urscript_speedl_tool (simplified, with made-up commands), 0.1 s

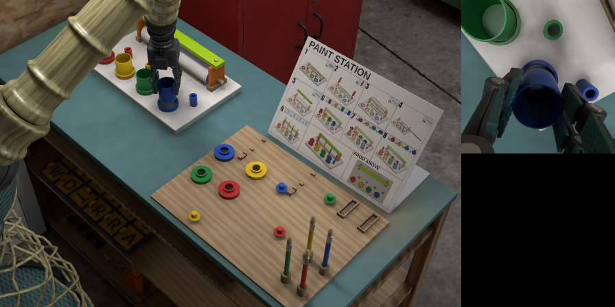R -183 1301 1471, 0 100 0, 100 0 -9, 46. Base. Camera 1407, 0 73 68, 100 0 0

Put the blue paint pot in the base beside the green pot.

speedl(in_tool([0.004, -0.004, 0.026, 0.00, 0.00, 0.00]), a=5)
rq_move(172)
set_base([0.000, 0.000, 0.00])
